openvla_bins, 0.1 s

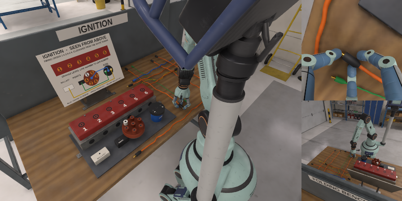R 192 31 1068, 3 74 67, -68 -47 55, 29, tips 0 -29 146, 17 10 147, -16 9 147. Base. Camera 1621, 1 -72 -69

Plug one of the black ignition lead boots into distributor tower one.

128 128 128 128 128 128 44 128 128 128 128 128 128 128 128 128 128 128 128
